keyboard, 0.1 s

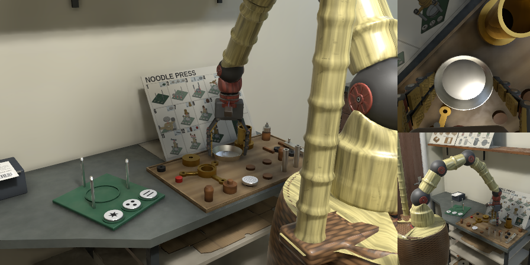R 103 542 1257, 0 100 0, 100 0 -5, 102. Base. Camera 1372, 0 35 94, 100 -1 0

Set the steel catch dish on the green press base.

> a6 r11 s4 x9
